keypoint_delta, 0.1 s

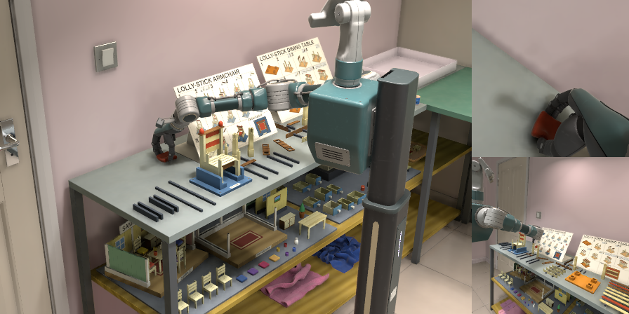R -243 1014 2132, -1 100 0, -71 -1 70, 44, tips 15 17 124, 23 76 125, 6 75 125, -10 41 60, -21 40 55. Base. Camera 1037, 0 43 90, 100 -1 0

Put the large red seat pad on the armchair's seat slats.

R500475499496500503502500497t500503500i500499500m500498499r500500502l500500502
